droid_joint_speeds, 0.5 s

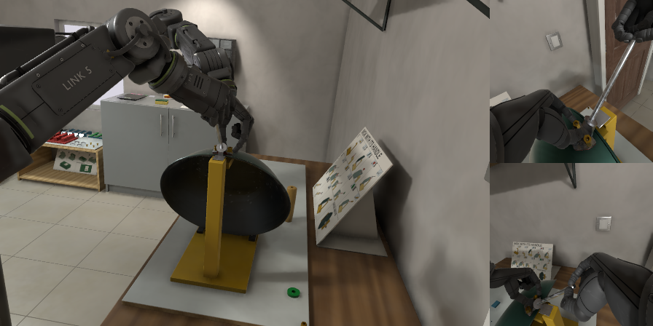R joints 73 39 -55 116 62 -67 88, 524 -15 403, 0 72 -70, 100 -1 -1, 0, tips 15 29 90, 16 46 92, 5 37 56, -8 35 50, -18 34 45. L joints 119 48 -122 111 88 -34 61, 535 103 311, -10 -40 -91, -98 22 2, 6, tips 13 -26 104, 13 -53 106, 5 -36 58, -8 -34 51, -19 -34 46. Torso joints 785. Base. Camera 661 -631 538, -12 94 -33, 99 15 8

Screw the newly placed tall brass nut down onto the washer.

[0.00, 0.00, 0.00, 0.00, 0.00, 0.00, 0.00, 0.99, 0.000, 0.000, 0.000, 0.000, 0.000, 0.000, 0.000, 0.000, 0.000, 0.000, 0.000, 0.000, 0.000, 0.000, 0.000, 0.02, -0.05, 0.02, 0.12, -0.36, -0.25, 0.67, 0.90, 0.002, -0.003, -0.001, 0.000, 0.000, 0.000, 0.000, 0.000, 0.000, 0.000, 0.000, 0.000, 0.000, 0.000, 0.000, -0.001, 0.000, 0.000, 0.000]
